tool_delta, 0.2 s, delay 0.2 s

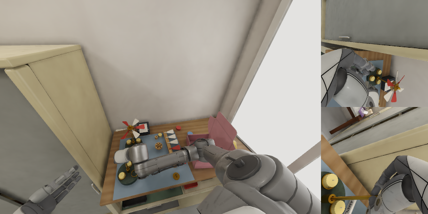R -220 637 370, -9 86 50, -99 -2 -14, 0, tips 18 42 122, 19 60 124, 7 48 67, -12 47 60. L -320 414 193, 41 1 91, 50 -84 -22, 104, tips 9 10 133, 25 -112 135, 6 -113 135, -11 -113 131. Base. Camera 1626, 0 56 83, 100 0 0

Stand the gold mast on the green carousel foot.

R500500499500504500501t500499500i500501500m500500500r500499500 L500500500500500500500 B500500500
